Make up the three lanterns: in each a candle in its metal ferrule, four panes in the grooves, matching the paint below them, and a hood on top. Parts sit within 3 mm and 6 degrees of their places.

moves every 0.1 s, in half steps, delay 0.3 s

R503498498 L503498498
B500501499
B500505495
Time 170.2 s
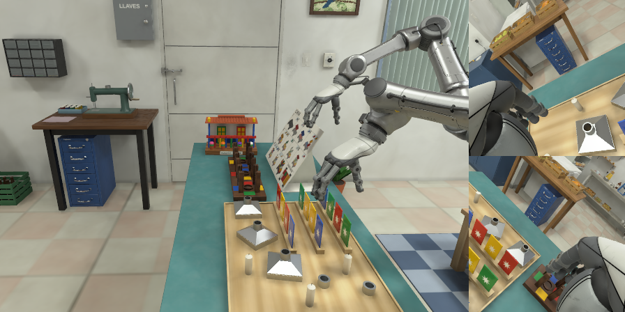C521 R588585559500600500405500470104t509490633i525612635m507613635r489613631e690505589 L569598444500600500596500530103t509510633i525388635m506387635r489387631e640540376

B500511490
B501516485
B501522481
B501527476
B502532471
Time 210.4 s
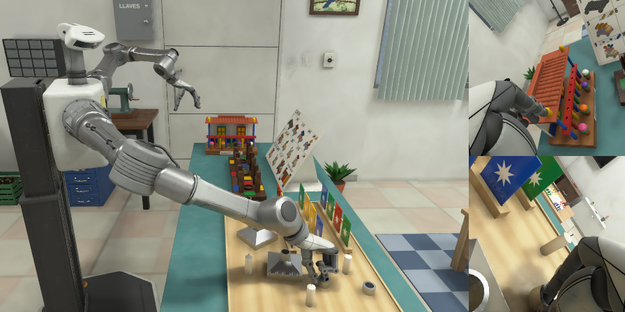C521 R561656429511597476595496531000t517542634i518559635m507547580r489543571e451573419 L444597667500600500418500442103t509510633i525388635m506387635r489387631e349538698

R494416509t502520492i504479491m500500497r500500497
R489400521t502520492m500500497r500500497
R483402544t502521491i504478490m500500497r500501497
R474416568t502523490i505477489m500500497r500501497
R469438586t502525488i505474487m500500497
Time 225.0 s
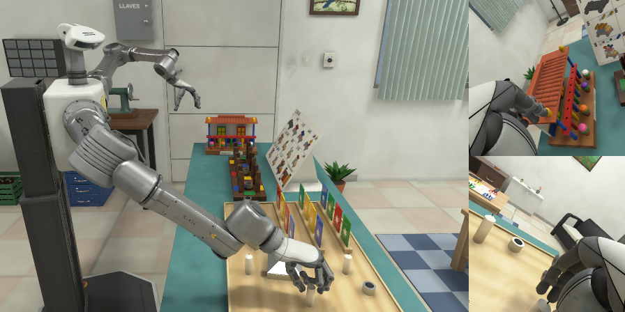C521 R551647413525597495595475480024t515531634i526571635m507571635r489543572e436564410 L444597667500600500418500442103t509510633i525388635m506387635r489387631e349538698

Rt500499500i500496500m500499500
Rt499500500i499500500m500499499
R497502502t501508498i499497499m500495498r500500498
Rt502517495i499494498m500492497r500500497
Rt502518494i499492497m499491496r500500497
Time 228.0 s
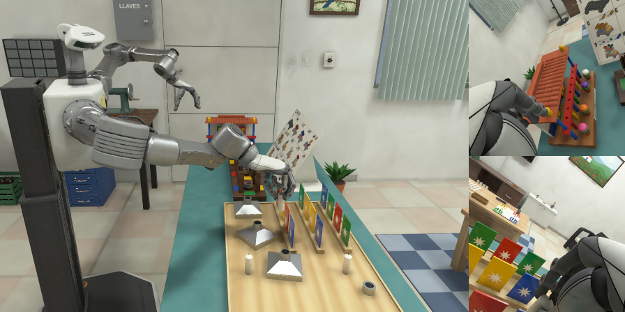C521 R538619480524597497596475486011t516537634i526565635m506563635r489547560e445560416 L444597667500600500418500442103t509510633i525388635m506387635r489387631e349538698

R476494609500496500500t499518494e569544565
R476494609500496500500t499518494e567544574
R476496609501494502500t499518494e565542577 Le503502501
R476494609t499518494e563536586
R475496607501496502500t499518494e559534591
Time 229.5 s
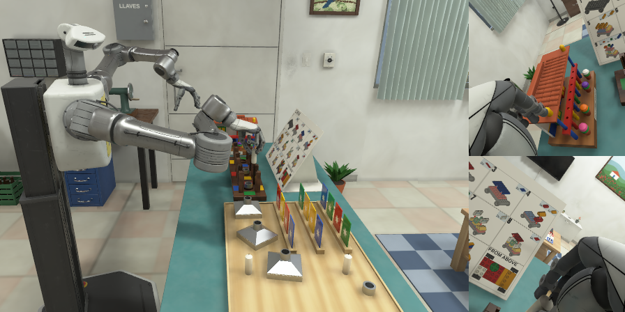C521 R522616567522598501597478497011t516536634i526565635m506563635r489547560e488585479 L444597667500600500418500442103t509510633i525388635m506387635r489387631e349538698

R478506601502498499500t498519493e494502603
R482536577t498519493e488520576
R487564548502498499500t498519493e486536546
R494570520t498519493e488540519
R499558503t498519493e492534503
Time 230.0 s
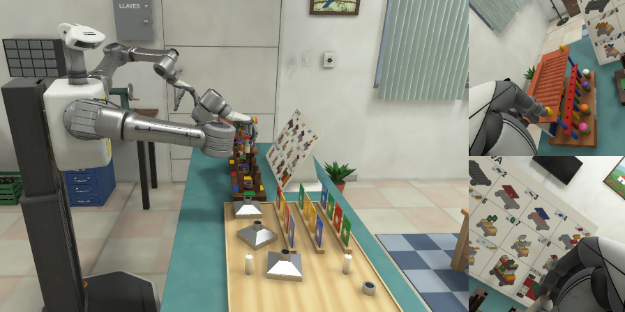C521 R517616595521598501598479499012t516536634i526565635m507564635r489547560e489585507 L444598667500600500418500442103t509510633i525388635m506387635r489387631e349538698

R500532496t498519493e496518498
Rt498519493
Rt498519493
Rt498519493
Rt498519493
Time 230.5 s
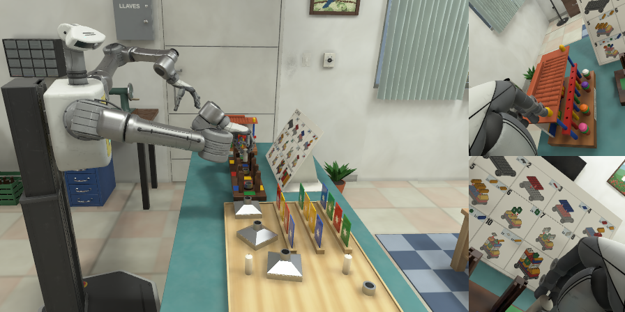C521 R515630602522598501598478500012t516536634i526565635m507564635r489547560e487593513 L444597667500600500418500442103t509510633i525388635m506387635r489387631e349538698

Rt498519493
R500498496t498519493
R501498494t498519493
R501498494t498519493
Rt498519493
Rt498519493
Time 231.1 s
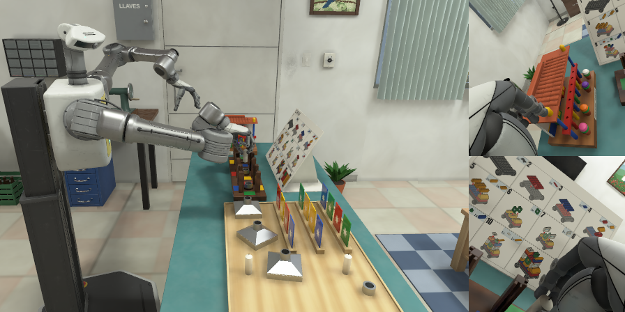C521 R515630602522598502598478500012t516536634i526565635m507564635r489547560e487593512 L444597667500600500418500442103t509510633i525388635m506387635r489387631e349538698

Rt498519493m499492497
R498502497t498519493
R500518496t498518493
R502534496t497514495i499493497m500494497
R502540496t496512496i499494498m500495498
R499538498t496512496
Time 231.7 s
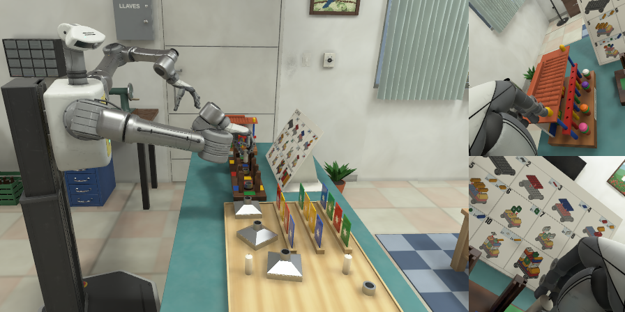C521 R516631602522598502598478500011t516537634i526565635m507564635r489547560e487593512 L444597667500600500418500442103t509510633i525388635m506387635r489387631e349538698

R498528497t496513496
R498518497t496513496
R498516497t496512496
R496520498t496513496
R499520498t497515495i498493497m500494497e498504504
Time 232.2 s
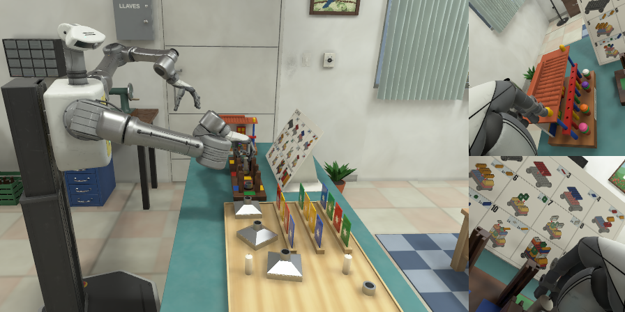C521 R516640601522598501598478500012t516536634i526565635m507564635r489547560e485598511 L444597667500600500418500442103t509510633i525388635m506387635r489387631e349538698

R499518498t497517494i498491497m500493497
R498512497t497519494m500492497
Rt497518493
Rt497518494
Rt497517494
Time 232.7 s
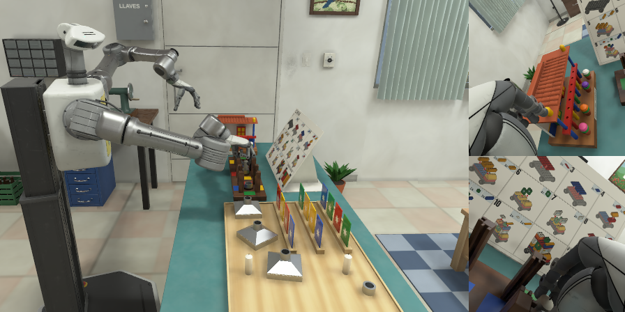C521 R516644601522598502598478500012t516536634i526565635m507564635r489547560e485600511 L444597667500600500418500442103t509510633i525388635m506387635r489387631e349537698

Rt498511496i499493498m500495498
Rt499503499i500498499m500499499
Rt500499500i500501500m500501500
hold
R499502498t500499500i499501500m500501500
Rt500499500
Rt500497500i500503500m500503500
Ri500503500m500503500
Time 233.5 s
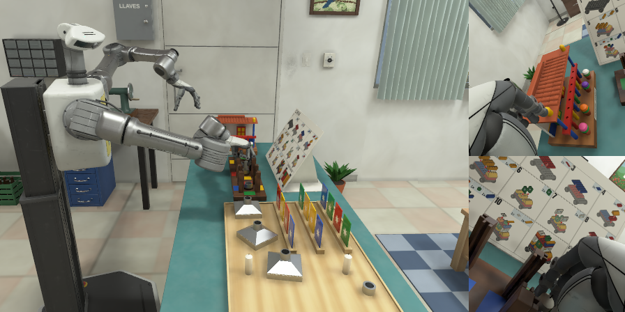C521 R516645601522598502598478500015t516535633i527567635m507565635r489547560e485600511 L444598667500600500418500442103t509510633i525388635m506387635r489387631e349537698

hold
Rm500503500r500498504
R499494498t500499500m500502500r500497507
R499484498t500499501r500497507
R498470497t500499501r500498504
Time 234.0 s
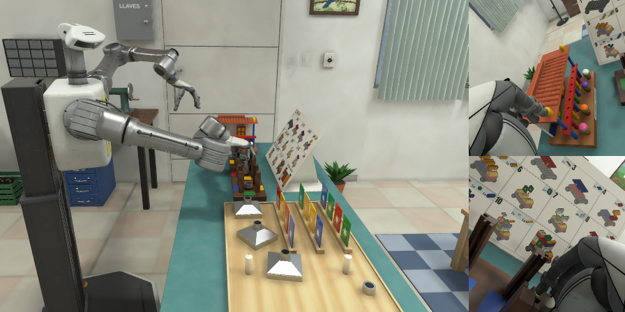C521 R516645601522598501598478500021t516532633i526570635m507569635r489547560e485600511 L444597667500600500418500442103t509510633i525388635m506387635r489387631e349537698

R500452496r500500504
R498444497
R499446498t500499500e509468506
R499458498r500500501
R501476497
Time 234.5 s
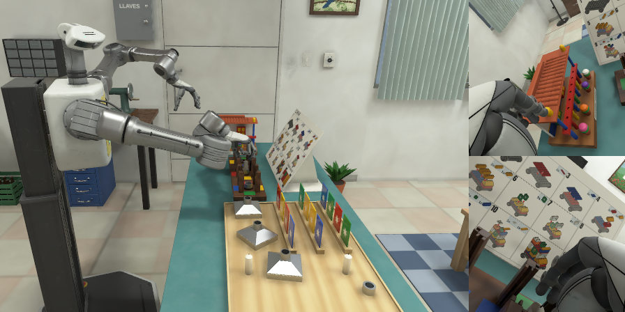C521 R516638601522598502598478500023t515531634i526570635m507571635r489543570e485598511 L444597667500600500418500442103t509510633i525388635m506387635r489387631e349537698

hold
hold
hold
R498476485t500498500i500503500m500503500
R497456469
R498458436500502500500
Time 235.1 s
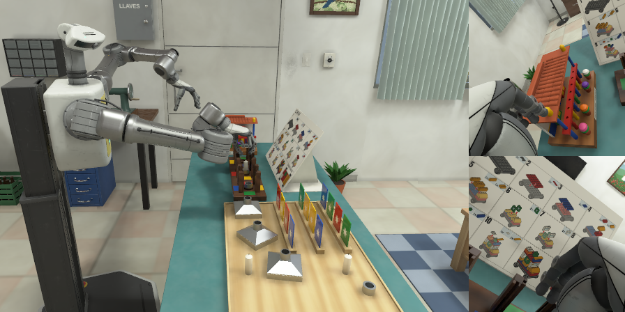C521 R516631601522598502598478500024t515530634i526570635m507571635r489543571e487593511 L444597667500600500418500442103t509510633i525388635m506387635r489387631e349538698

R497480405e509492419
R497496389500504500500e504498401
R496506384e497504396
R496510384497506499500e490506398
R496510384497506499500e485504396
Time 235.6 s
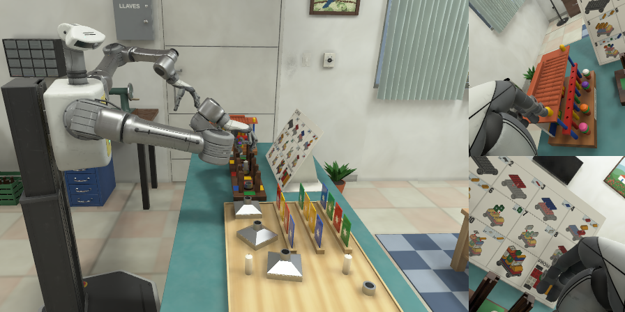C521 R515624590522598502598478499029t515529634i526573635m507573635r489543571e488590501 L444598667500600500418500442103t509510633i525388635m506387635r489387631e349538698

R497510386e478500393
R497512386500504500500e472496390
R496510384500506500500e466490392
R495510386498506501500e460484395
R496508387497506499500e455478398
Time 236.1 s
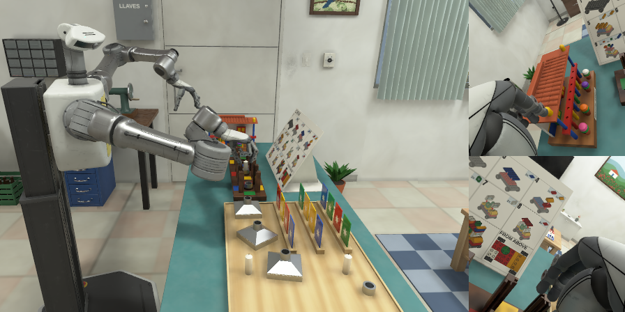C521 R514626561523597500597477496029t515528634i526573635m507573635r489543571e485591473 L444598667500600500418500442103t509510633i525388635m506387635r489387631e348538698

R496510387499506498500e447472396
R496510387499506498500
R496508387499506498500
R497510389498506501500
R497510389500506500500
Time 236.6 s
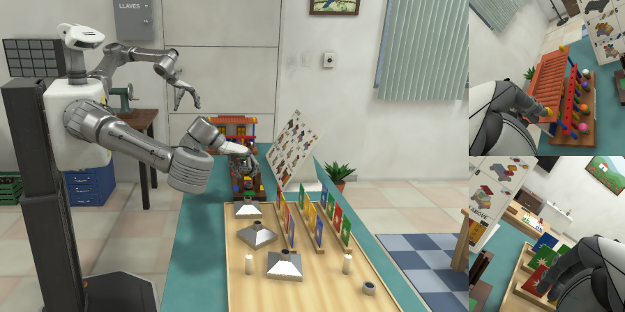C521 R513629531524597499597476491029t515528634i526573635m507573635r489543571e473586444 L444597667500600500418500442103t509510633i525388635m506387635r489387631e349538698

R497508389499504498500e422436424
R497508389499504498500e421422434
R496508387499506498500
R496508387500506500500
R497508389500504500500
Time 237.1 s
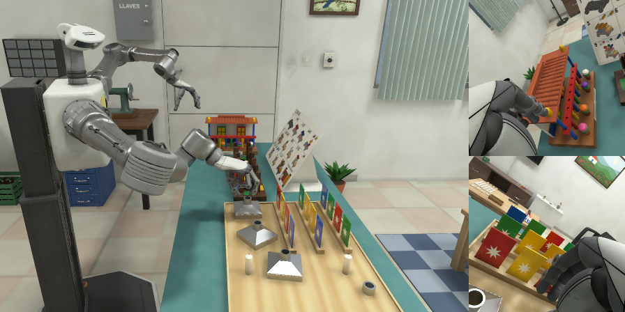C521 R512632502525597497596475487029t515528634i526573635m507573635r489543571e453574421 L444597667500600500418500442103t509510633i525388635m506387635r489387631e349538698

R495508390499504498500
R494508388499506498500
R497508389
R498508391500504500500
R495508394500504500500
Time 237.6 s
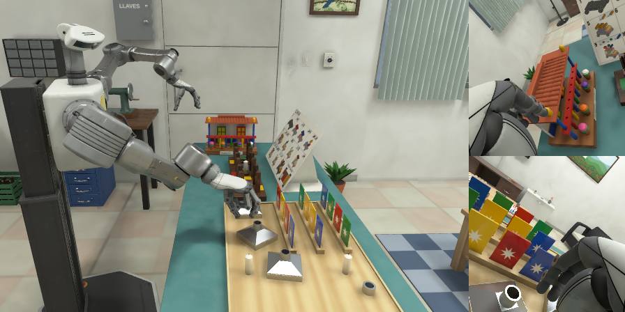C521 R511634473525597496595474483029t515528634i526573635m507573635r489543571e433552411 L444597667500600500418500442103t509510633i525388635m506387635r489387631e349538698

R495506413
R497504438
R497500469
hold
R497498499
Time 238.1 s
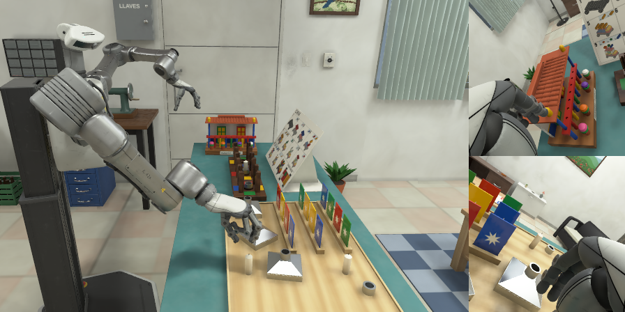C521 R510637446525597495595474480029t515528634i526573635m507573635r489543571e422536412 L444597667500600500418500442103t509510633i525388635m506387635r489387631e349538698

R497498499
hold
R500500500
R508510497
R516520495
R517532494
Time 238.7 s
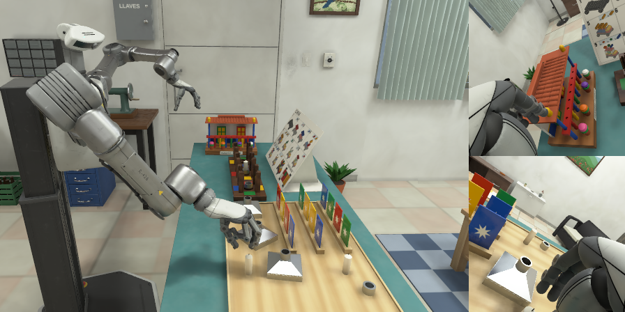C521 R510637441525597495594474480029t515528634i526573635m507573635r489543571e421535412 L444597667500600500418500442103t509510633i525388635m506387635r489387631e349538698

R512538497499500498500
R504534500
R500524500t500503500i500499500m500498500
R497512499t501506500i500495500m500495500
R498506501
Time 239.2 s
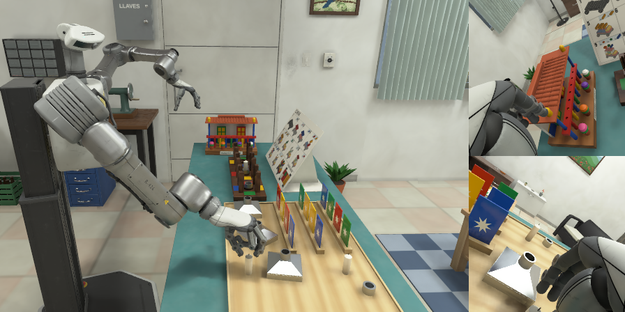C521 R514644440525597495594474480029t515528634i526573635m507573635r489543571e425541411 L444597667500600500418500442103t509510633i525388635m506387635r489387631e349538698

R498502501t501505500i500495500m500495500
R498502501t501504500i500495500m500495500
Rt501504500i500495500m500495500
R497500499t500499500i499497500m500499500
R497502499t501508498i499497499m499497499r500500499
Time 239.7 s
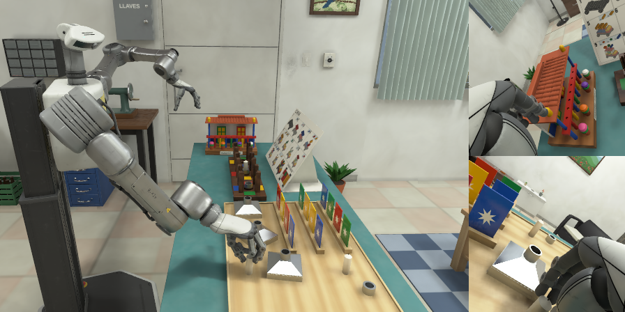C521 R514648440526596494594474480018t516534634i526568635m507568635r489543571e426545410 L444597667500600500418500442103t509510633i525388635m506387635r489387631e349538698

Rt502517495i498494498m499494497r500500497
Rt502523492i498491497m499491496
Rt502521492i498490496r500500497
Rt502521492i498488496m500490495r500500497
Rt501520493r500500497
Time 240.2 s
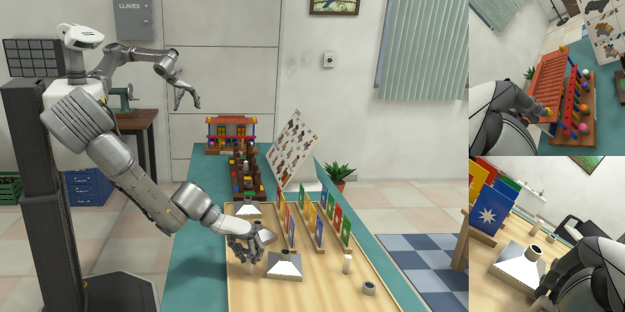C521 R514648440526596494594474480013t516536634i526566636m506565635r489543570e427545410 L444597667500600500418500442103t509510633i525388635m506387635r489387631e349538698

Rt501520493m500490496r500500497
Rt501520493r500501497
R498496501t501521492r500501497
R498476501t501520492
R498450504t501521492r500501498
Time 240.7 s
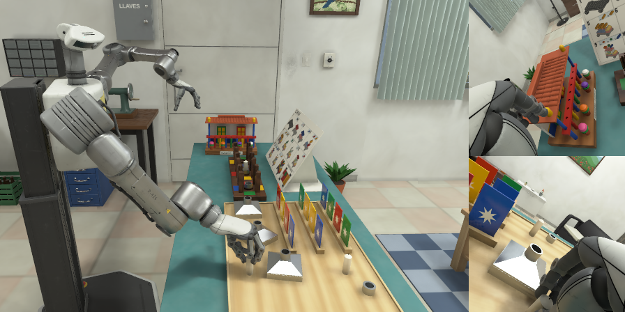C521 R514648440526596494594474480011t516538634i525566635m507565635r489543565e427546410 L444597667500600500418500442103t509510633i525388635m506387635r489387631e349538698

R498426523t501521492
R498418546500498500500t501521492i499489496r500501499
R499430574t501521492r500502499
R499450593501496502500t501521492
R499470604501494502500t501521493
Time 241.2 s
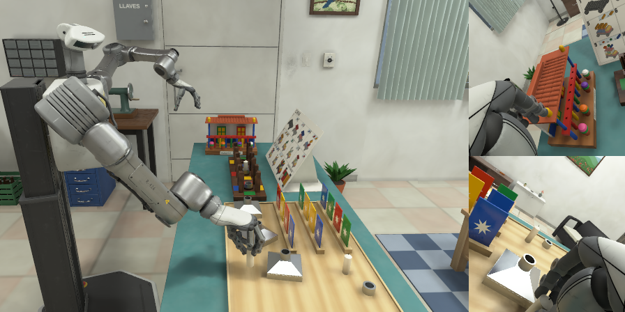C521 R514640442526596494594474480011t516537634i525565635m507565635r489545561e424539411 L444597667500600500418500442103t509510633i525388635m506387635r489387631e349538698

R501480608500494500500t500521493
R499484609500494500500t500521493
R499486609500494500500t501521492
R499486609501494502500t500521492e574582520
R501486610501494502500t500521492e581582532
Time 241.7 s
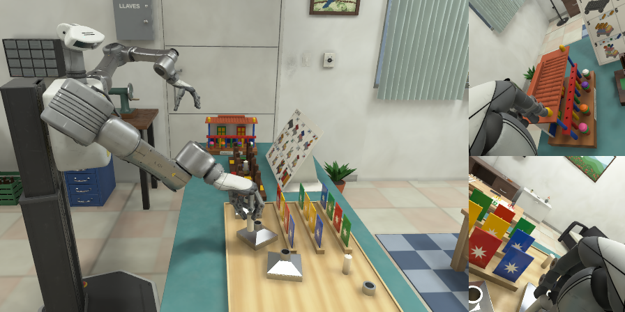C521 R515628466525597496595475483011t516537634i526565635m507564635r489547560e428543411 L444597667500600500418500442103t509510633i525388635m506387635r489387631e349538698

R499486612500494500500t500521492e586582543
R499488609500494500500t500521492e586580555
R501486610501494502500t500521492e590570569
R499486609501494502500t500521492e587560580
R499486609500492500500t500521492
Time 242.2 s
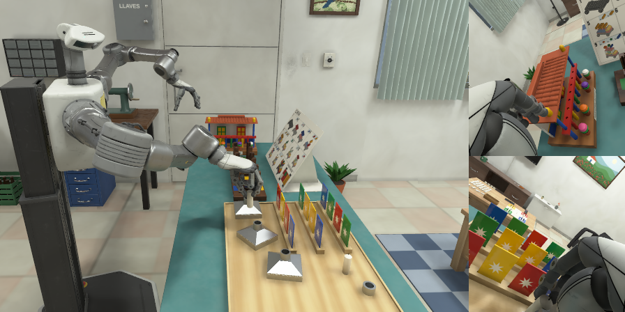C521 R516625494524597497596476488011t516537634i526565635m507564635r489547560e447564417 L444597667500600500418500442103t509510633i525388635m506387635r489387631e349538698

R499484609500492500500t500521492
R499486609501494502500t500521492
R499486609501494502500t500521492e563530602
R499486609500494500500t500521492e558520608
R499486609500494500500t500521492e551514608
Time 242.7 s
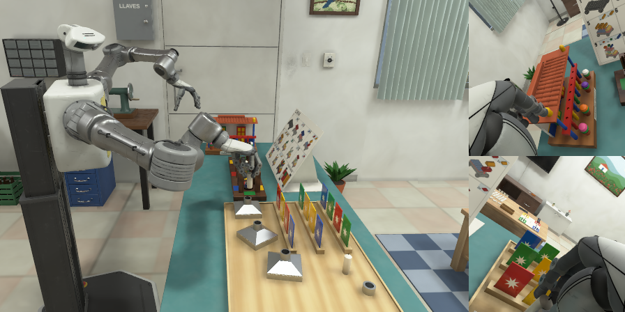C521 R517621523523597499597477494011t516537634i526565635m507564635r489547560e468580437 L444597667500600500418500442103t509510633i525388635m506387635r489387631e349538698

R498488607t500521492e543514607
R499490604503496501500t500521492e534512604
R498518584t500521492e521522586
R498548558500498500500t500521492e508534559
R500562526t500521492e498538527
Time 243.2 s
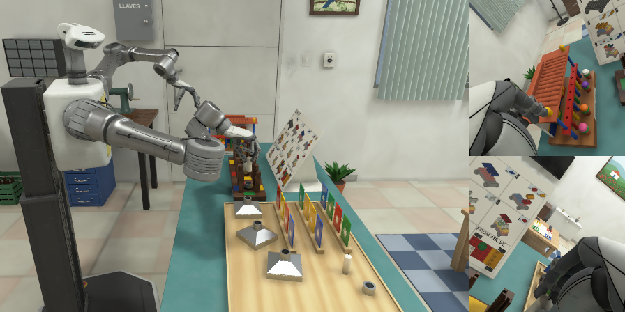C521 R517618552522598499598478498011t516537634i526565635m507564635r489547560e483585464 L444597667500600500418500442103t509510633i525388635m506387635r489387631e349537698

R500554504t500521492e494530506
R500530496t500521492
R498510497t500521492
Rt500521492
Rt500521492
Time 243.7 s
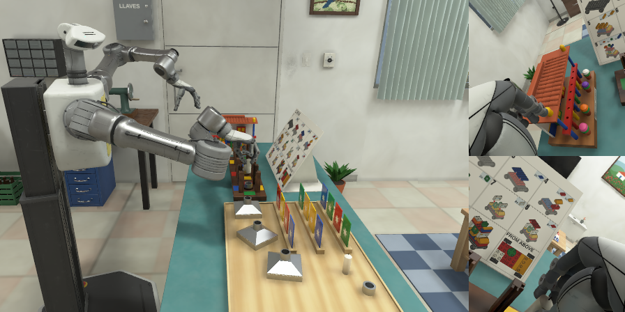C521 R518627566521598499598479500011t516537634i526565635m507564635r489547560e486592477 L444597667500600500418500442103t509510633i525388635m506387635r489387631e349537698

Rt500521492
Rt499521492
R498508497t499521492
R499530498t499521492
R499542498t499521492
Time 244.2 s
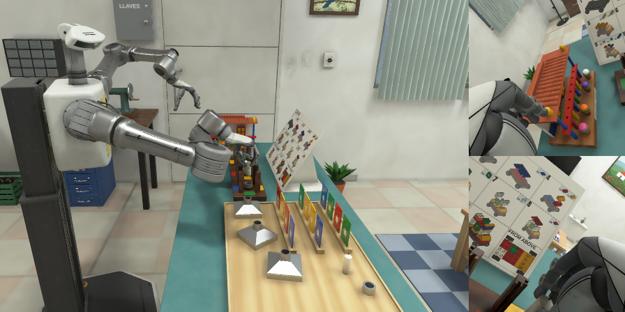C521 R518630566521598500598479500011t516537634i526565635m507564635r489547560e486593477 L444597667500600500418500442103t509510633i525388635m506387635r489387631e349538698

R499542498t499521492
R499534498t499521492
R499526498500500500500t499521492m500491497
R498522497t499521492
R498522497t499521492
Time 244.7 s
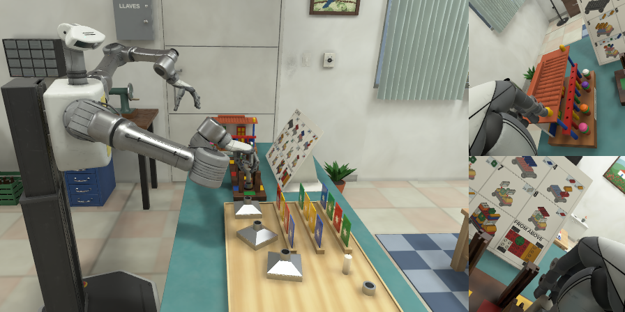C521 R518639566521598500598479500011t516537634i526565635m507564635r489547560e484597477 L444597667500600500418500442103t509510633i525388635m506387635r489387631e349538698

R499518498t499521492m499491496e499504503
R499510498t499521492
Rt499521492
Rt499521492
Rt499521492
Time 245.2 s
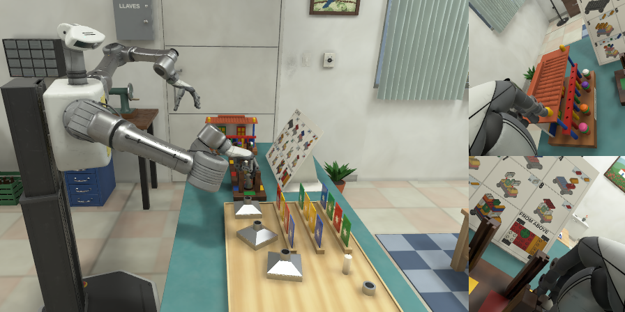C521 R518644566522598500598478500011t516537634i526565635m507564635r489547560e483601477 L444597667500600500418500442103t509510633i525388635m506387635r489387631e349538698

Rt499511496i499495498m500495498
Rt500499500i500499500m500499500
Ri500501500m500501500
hold
Rt500500499i500501500m500501500
Rt500499500i500501500m500501500
Rt499495500i500505500m500505500
Rt499494500i499505500m500505499r500498505
Rt499496500i499503500m500503500
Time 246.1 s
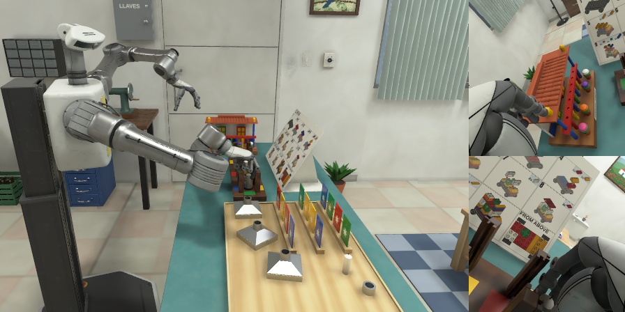C521 R518644566521598500598479500015t516535634i527567635m507566636r489547560e483600477 L444597667500600500418500442103t509510633i525388635m506387635r489387631e349538698

Rt500499500i499500500r500499506
R499492498r500499506
R499480498r500499505
R499464498r500499504
R498448497r500499502
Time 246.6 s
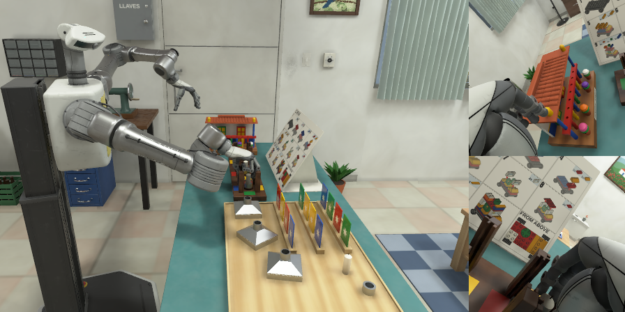C521 R517644566521598500598479500025t515530634i526571635m507571635r489545566e483600477 L444597667500600500418500442103t509510633i525388635m506387635r489387631e349538698

R498442497
R499448498e509468504
R499464498
R499482498
hold
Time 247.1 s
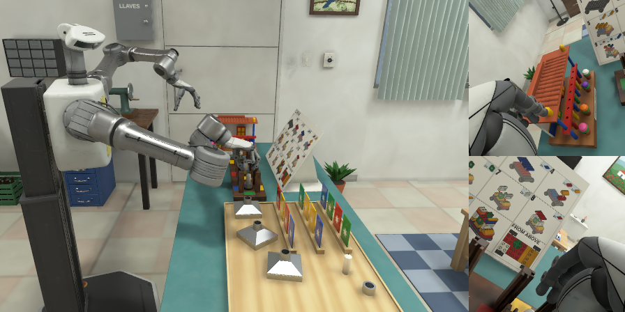C521 R517633566521598500598479500024t515530634i526571635m507571635r489543571e485596477 L444597667500600500418500442103t509510633i525388635m506387635r489387631e349538698

hold
R505482490t500501500i500499500m500498500
R516466476t500502500
R531472452499498503500t501509498i499496499m500496498r500500498
R546490431500496507500t500502500i500498500m500499500r499500500
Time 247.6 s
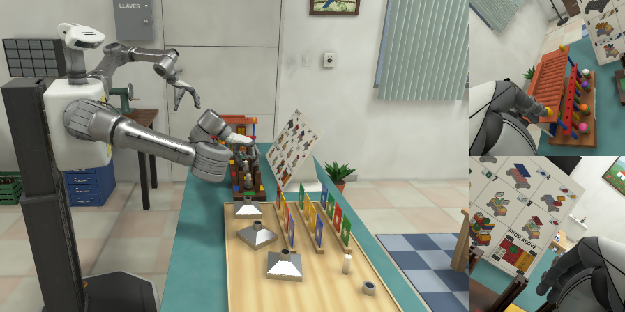C521 R518630566521598500598479500024t515530634i526571635m507571635r489543571e486593477 L444597667500600500418500442103t509510633i525388635m506387635r489387631e349537698

R558504419500496507500t500505499i500498499m500497499r500500499e480476423
R559508416501496506500t499497501i501501501m500501501r500500501e477476425
R557510417501496506500t500502500i500499500m500499500e473478427
R556510420500496507500t499497501i500501501m500501501
R556508423500496507500
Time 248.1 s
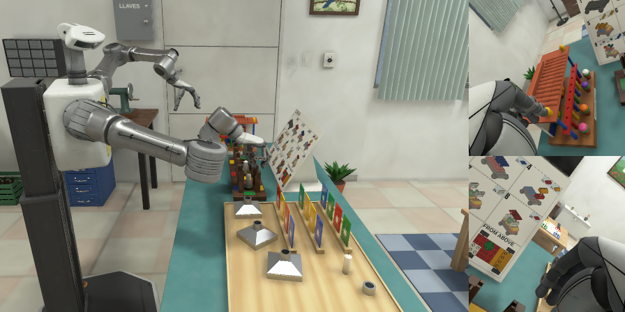C521 R528627551517599500599483502015t516536633i525567635m507567635r489543571e483587464 L444597667500600500418500442103t509510633i525388635m506387635r489387631e349537698

R552508425500498504500
R540506440501498502500
R527504457501500502500
R514502477
R505500492500500500500
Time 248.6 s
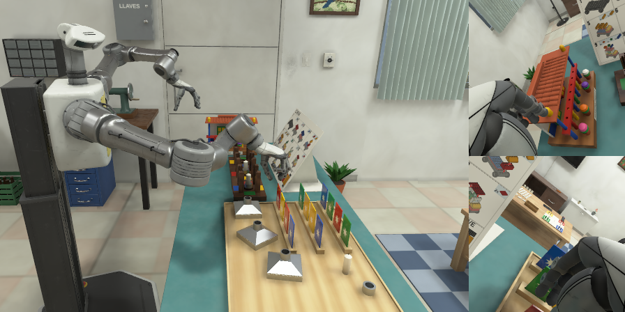C521 R542630531511599500599489505019t516533634i526569636m507568636r489543571e476582448 L444597667500600500418500442103t509510633i525388635m506387635r489387631e349538698

hold
hold
hold
hold
R496498500
R495498503
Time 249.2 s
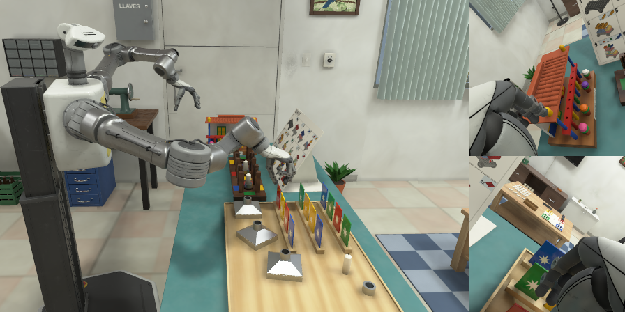C521 R545630527510599501599490506019t516533634i526569636m507568636r489543571e474581444 L444597667500600500418500442103t509510633i525388635m506387635r489387631e349538698

hold
hold
hold
R499516498
R499534498e500516504
R499542498e501516506
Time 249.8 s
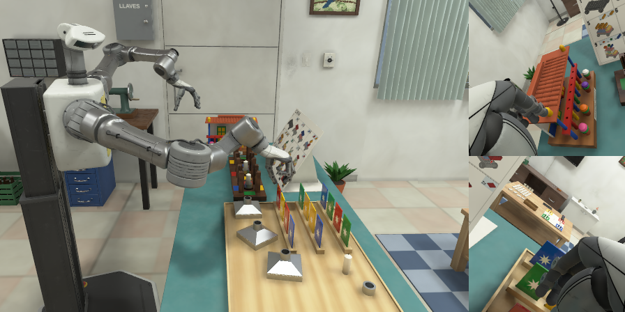C521 R545630528510599501599490506019t516533634i526569636m507568636r489543571e474582445 L444597667500600500418500442103t509510633i525388635m506387635r489387631e349538698

R499536498t500502500i500497500m500498500e500516504
R499522498t501506500i500494500m500494500e499514503
R499508498i500494500e500510504
R497502499t501505500i500494500m500494500
Rt501504500i500494500m500494500
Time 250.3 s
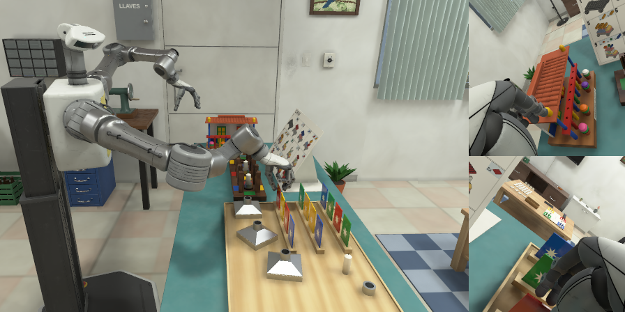C521 R545638528510599501599490506018t516533634i526568636m507567636r489543571e474585445 L444597667500600500418500442103t509510633i525388635m506387635r489387631e349538698

R497500499t501504500i500493500m500494500
Rt501504500m500495499
R499500498t500502499i499497499m500498499
Rt501509497i499496498m499496498r500500498
Rt502515494i498493496m499494496r500500497
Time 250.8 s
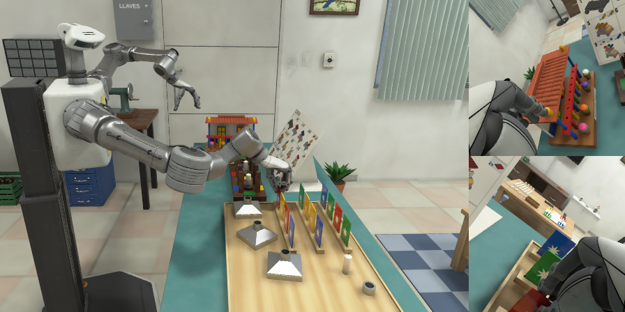C521 R545640527510599501599490506001t517541635i526558636m507558636r489543571e474586445 L444597667500600500418500442103t509510633i525388635m506387635r489387631e349537698

Rt502516494i498492497m499493496r500500497
R497494499t501516494i498492497r500500497
R497470499t501515495r500500497
R497442502t501515495r500500497
R491414512t501515495r500501497
